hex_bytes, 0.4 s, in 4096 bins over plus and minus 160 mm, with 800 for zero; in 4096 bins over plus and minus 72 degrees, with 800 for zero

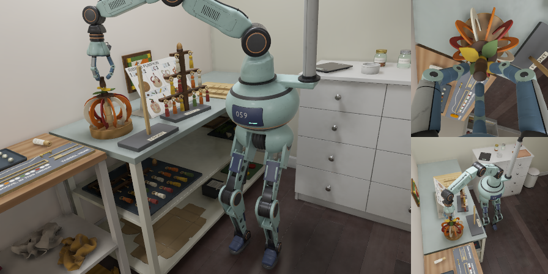R -482 259 1342, -9 100 -3, 74 4 -67, 39, tips 0 -27 147, 24 14 146, -24 14 147. Base. Camera 1283, -3 40 92, 100 7 0

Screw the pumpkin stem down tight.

7F47F76B97C78747C0B3C8007F27FE80080480C7EB8027FE800800800
